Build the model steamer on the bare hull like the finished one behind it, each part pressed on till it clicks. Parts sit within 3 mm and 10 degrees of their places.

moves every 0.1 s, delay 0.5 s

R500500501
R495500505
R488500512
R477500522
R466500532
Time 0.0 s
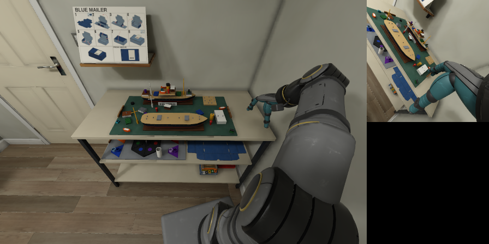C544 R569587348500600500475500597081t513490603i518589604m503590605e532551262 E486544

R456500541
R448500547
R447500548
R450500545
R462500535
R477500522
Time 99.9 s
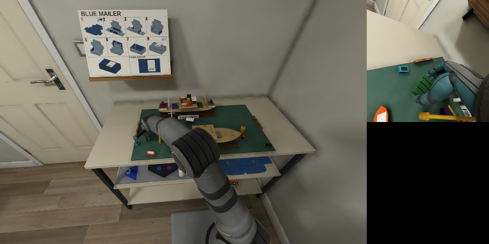C544 R452641377500600500451500587047t513508604i517567605m503567605e507564297 E495544

R585481501499511500500
R588488501499512500500
R589493501500512500500
R589498501500512500500
R589505501500512500500
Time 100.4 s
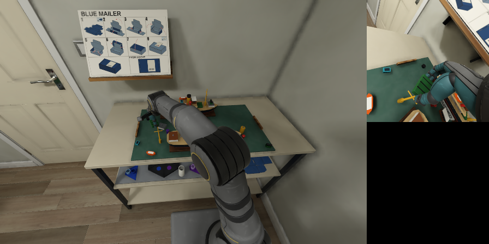C544 R466616378500600501457499590047t513508604i517567605m503567605e517555289 E495544

R588510501500511500500
R588515501500511500500
R587518501500511500500
R585525501499511500500
R580532501500511500500
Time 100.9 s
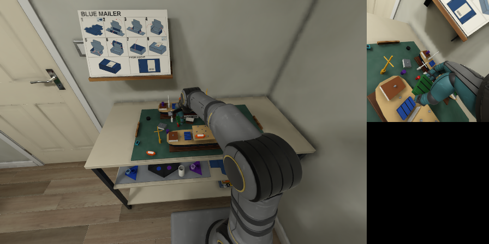C544 R500612378499600501471499596047t513508604i517567605m503567605e530549281 E495544

R565541501500509500500
R548547501500507499500
R528544500
R514536500
R506523500
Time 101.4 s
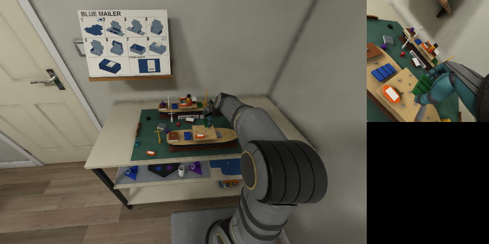C544 R533619378499600501486499599047t513508604i517567605m503567605e536548278 E495544

hold
hold
Rt499511499m501496499
hold
hold
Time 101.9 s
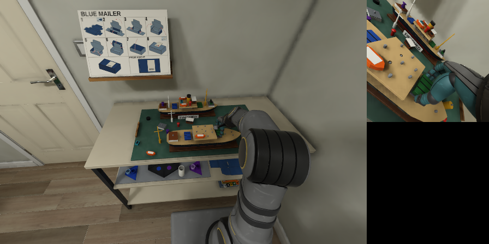C544 R548634378499600500493500600047t513508604i517567605m503567605e537550285 E495544

hold
hold
hold
hold
hold
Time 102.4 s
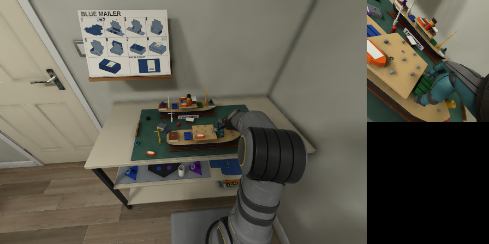C544 R548637379500600500493500600047t511508604i517567605m504567605e537550287 E495544

Rt502512499
hold
R499500500
hold
hold
R500500501
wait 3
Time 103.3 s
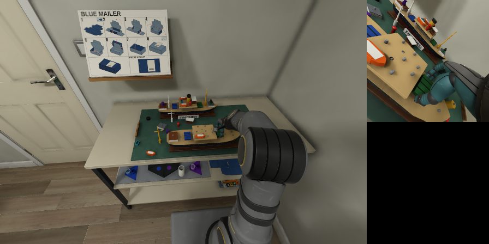C544 R548636379500600500493499600046t512508604i517567605m504567605e537550287 E495544

R500501502500500501500
R501501503500500502500
R501503503
R501503502
R500505500
R500506500
R500507500
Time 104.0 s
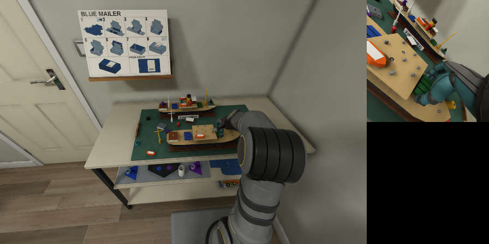C544 R548637379499600501493499600046t512508604i517567605m504567605e537550287 E495544

R501506500
R501505500
hold
hold
hold
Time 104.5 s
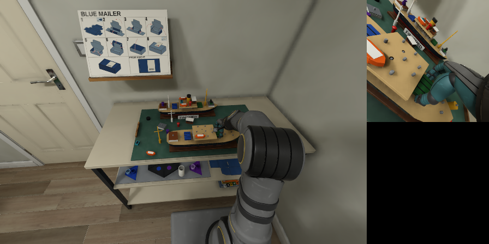C544 R548638379498600500493499600046t512508604i517567605m504567605e538551288 E495544

Rt501509500i500494500m500497500
Rt500503500i500498500m500499500
Rt500499500i500501500m500501500
Rt500499500i500501500m500501500
Rt500498500i500502500m500502500
Rt500498500i500502500m500502500
Rt500495500i500506500m500506500
Rt500497500i500506500
Rt501499500
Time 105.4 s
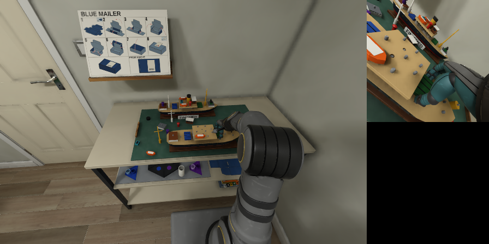C544 R548640379498600501493499600050t512506604i518568605m504569605e538551289 E495544

hold
R500498501
R500493501
R500488501
R500487500
R501488502
R500493511e494503506
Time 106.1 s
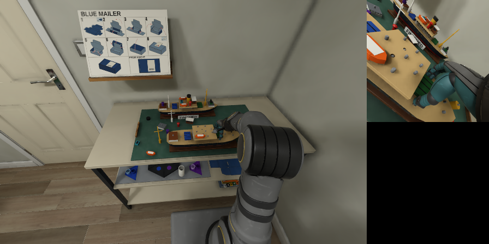C544 R548640379498600500493499600059t513503604i518575605m504575605e538551289 E495544

R500496522500500499500
R500499526
R500501523500500498500
R501503515
R500506508
